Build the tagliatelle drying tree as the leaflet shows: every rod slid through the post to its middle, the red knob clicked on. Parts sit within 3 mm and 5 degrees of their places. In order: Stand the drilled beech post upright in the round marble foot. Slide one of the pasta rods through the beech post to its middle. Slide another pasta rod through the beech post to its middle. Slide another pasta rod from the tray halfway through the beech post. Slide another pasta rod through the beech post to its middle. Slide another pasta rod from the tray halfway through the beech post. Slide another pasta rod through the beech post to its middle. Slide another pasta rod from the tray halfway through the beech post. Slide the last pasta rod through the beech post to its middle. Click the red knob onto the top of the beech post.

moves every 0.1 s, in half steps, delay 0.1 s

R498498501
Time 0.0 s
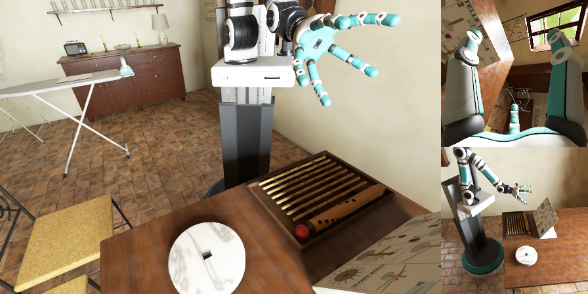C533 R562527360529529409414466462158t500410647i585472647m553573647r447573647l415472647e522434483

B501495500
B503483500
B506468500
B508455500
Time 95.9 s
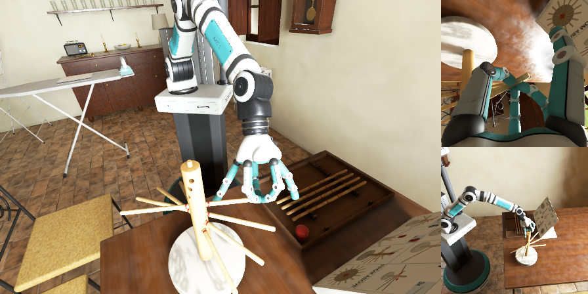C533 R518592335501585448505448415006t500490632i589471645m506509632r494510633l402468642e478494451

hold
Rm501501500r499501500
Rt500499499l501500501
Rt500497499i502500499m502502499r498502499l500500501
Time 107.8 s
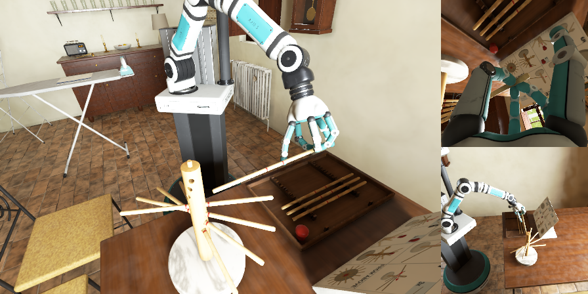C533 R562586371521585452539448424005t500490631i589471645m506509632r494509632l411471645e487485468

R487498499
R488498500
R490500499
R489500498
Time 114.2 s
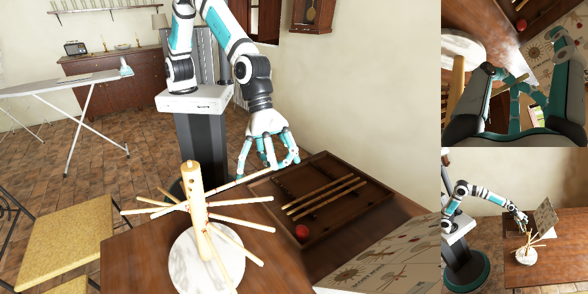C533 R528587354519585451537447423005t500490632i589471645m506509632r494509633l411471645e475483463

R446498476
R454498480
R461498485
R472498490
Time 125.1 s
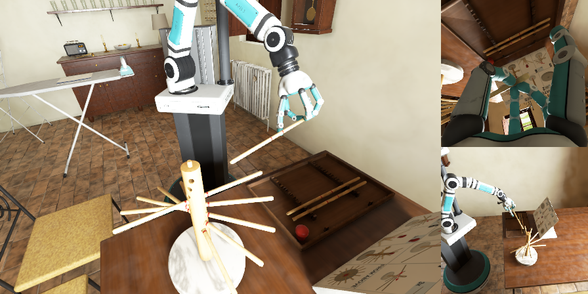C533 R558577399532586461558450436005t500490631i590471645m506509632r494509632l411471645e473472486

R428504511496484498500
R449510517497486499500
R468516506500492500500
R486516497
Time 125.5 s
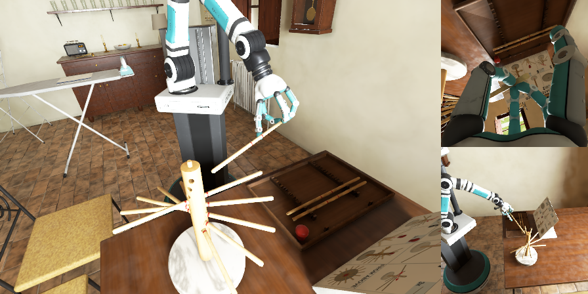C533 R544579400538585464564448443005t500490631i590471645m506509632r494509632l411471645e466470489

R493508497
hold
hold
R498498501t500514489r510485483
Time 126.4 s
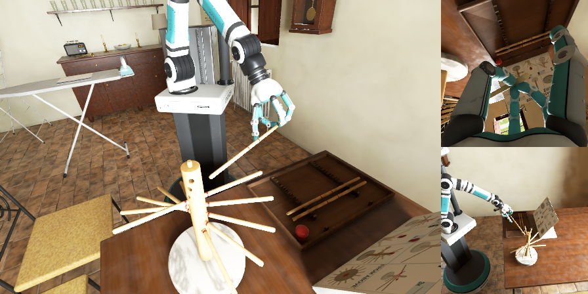C533 R543581400538585464564448443005t500490631i590471645m506509632r494509632l411471645e467470488

R492500495
R491500494m494488490r510485482
R493500493
R493498493
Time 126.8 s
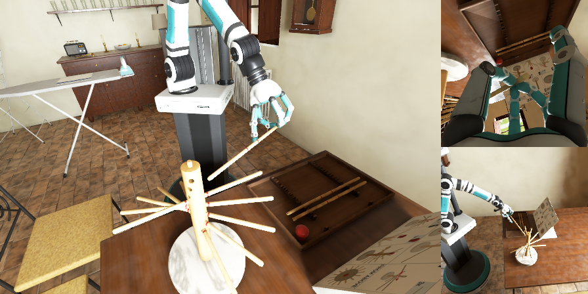C533 R542581398538585464564448443005t500490631i590471645m506509632r494509632l411471645e467471488

R491498494
R491500494
R491500494
R491500494
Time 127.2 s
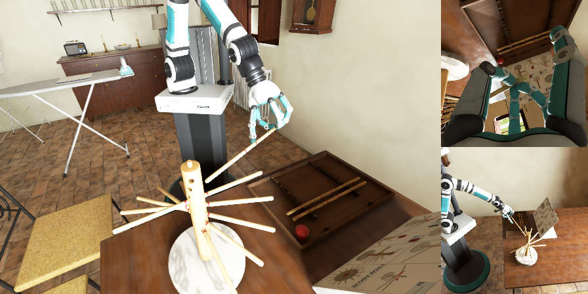C533 R541581396538585464564448443005t500490631i590471645m506509632r494509632l411471645e467471487

R491498494
R491498494m494488491r510484481
R491498494
R491498494
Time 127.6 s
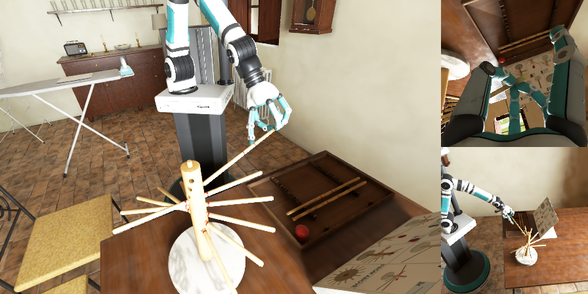C533 R539581395538585464564448443005t500490631i590471645m506509632r494509632l411471645e467471486

R491498494
R491498494
R491498494
R491498494
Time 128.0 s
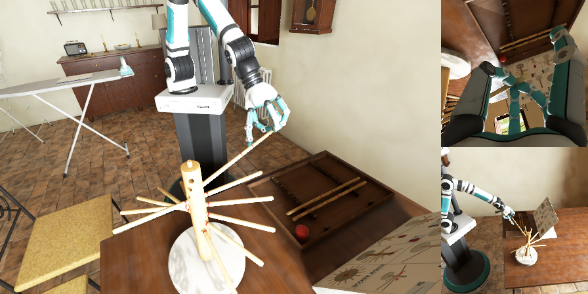C533 R538581393538585464564448443005t500490631i590471645m506509632r494509632l411471645e466471486

hold
R497498499
hold
hold
R490498495
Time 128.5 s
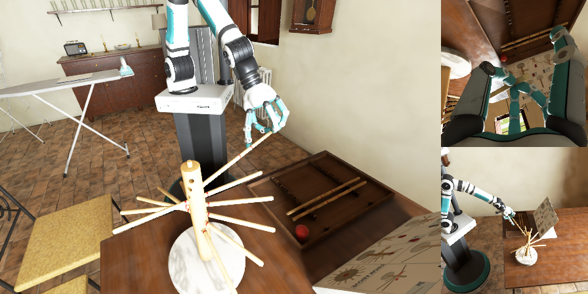C533 R537582392538585464564448443005t500490631i590471645m506509632r494509632l411471645e466471485

R485496488497498499500m495488491r510484479
R481496481
R477498479
R473498473
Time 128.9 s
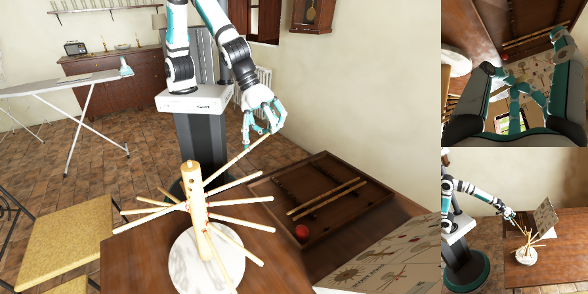C533 R534581389538585464564447444005t500490631i590471645m506509632r494509632l411471645e466471484

R467498467
R459498460
R456498455
R455498453
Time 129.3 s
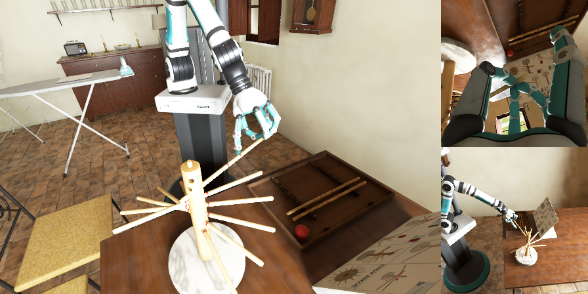C533 R527581380538585464564447444005t500490631i590471645m506509632r494509632l411471645e465473479

R454498451
R454498451
R454498451
R457498456t500513489m496488492r511483479
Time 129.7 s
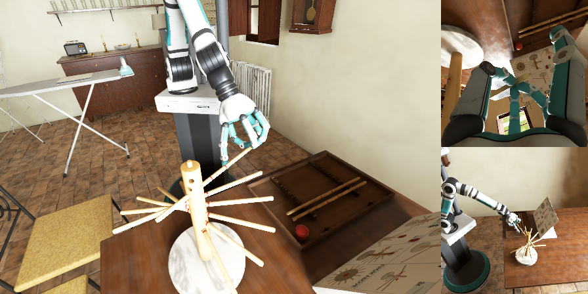C533 R517582369538585464564447444005t500490631i590471645m506509632r494509632l411471645e463475473

R463498462
R469496467
R474496474
R481498481
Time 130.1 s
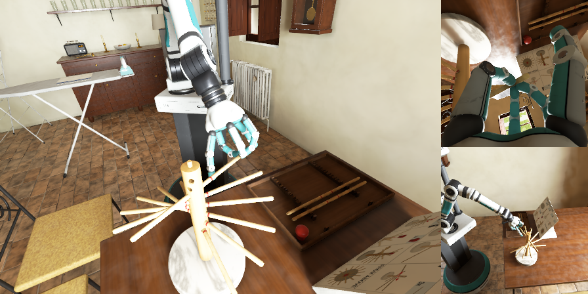C533 R510581361538585464564447444005t500490631i590471645m506509632r494509632l411471645e462477468

R485498488
R492498495
hold
hold
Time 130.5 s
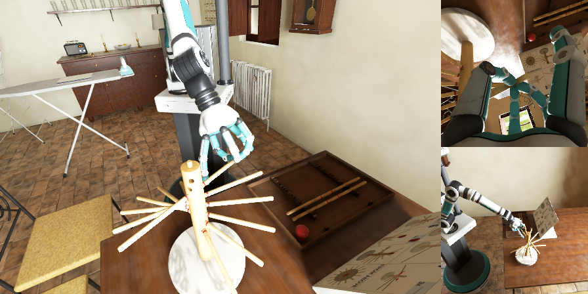C533 R508581358538585464564447444005t500490631i590471645m506509632r494509632l411471645e461478467

Rt500510493m497491495r508487486
Rt500504497m499497498r503495495
Rt500499500m501500500r500501500
hold
Rt500499500m501501500r500501500
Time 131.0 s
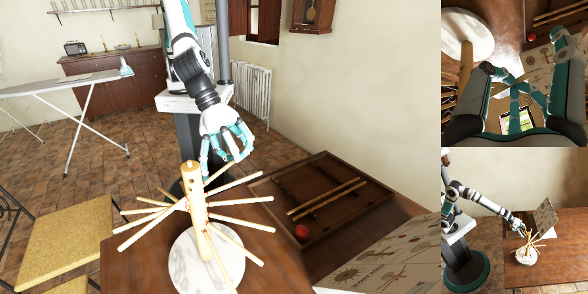C533 R508581358538585464564447444008t500488632i590471645m507510633r493510633l411471645e461478467

Rt500499499r499501499
Rt500497499m501502499r498502499
Rt500493500i508497496m503505500r496505500l492498496
Rt500494501i513496493l485495491
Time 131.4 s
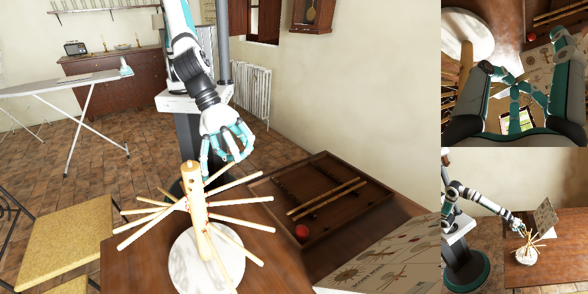C533 R508581358538585464564447444010t500487631i590471645m508511633r492511632l411471645e461478467

Ri513496492m503504500l484495490
Ri513496491l486495490
Rt500499501i511496491m501501500r499501500l490497493
R497496502i509497493l493498494
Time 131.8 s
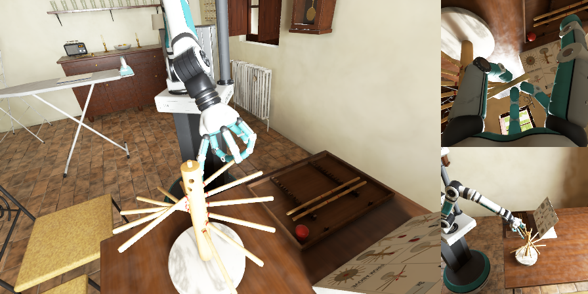C533 R508581358538585464564447444022t500481632i605466635m511515632r489515633l393465634e461478467

R494488506
R492478513t500501500i503499497m499499500r501499500l497499498
R498472523t500502499i500500499m499499499r501498499l499500499
R511470531t500501500m499499500r501499500l499500499
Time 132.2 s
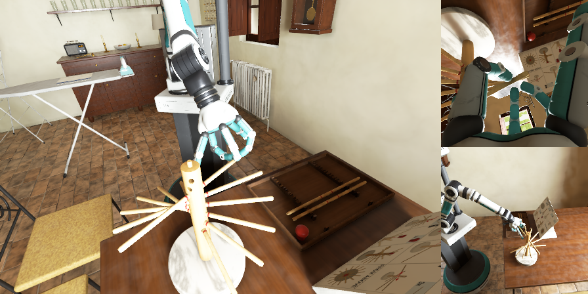C533 R507579360538585463564447444022t500481633i612464630m511515632r489515633l387463629e460476471

R529468545502500499500i502499498
R548464555i502499498l498499498
R571466561l498499498
R588470562502496499500i504499496
